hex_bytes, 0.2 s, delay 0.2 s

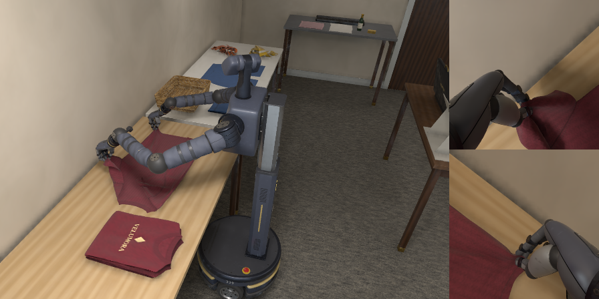R -403 1204 2002, -5 100 1, -96 -5 28, 0, tips 15 34 124, 21 49 125, 7 49 126, -12 47 121, -28 49 109. L -580 1142 1581, -9 100 4, 90 10 -44, 0, tips 16 -37 124, 21 -50 126, 8 -49 126, -13 -47 121, -28 -48 109. Base. Camera 1254, 2 56 83, 100 -4 0

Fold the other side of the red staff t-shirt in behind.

800800800800800800FFF8008008008008008008008008008008008008008008007FD7CF8427ED7F1867FFF800800800800800800800800800800800800800800800800800800
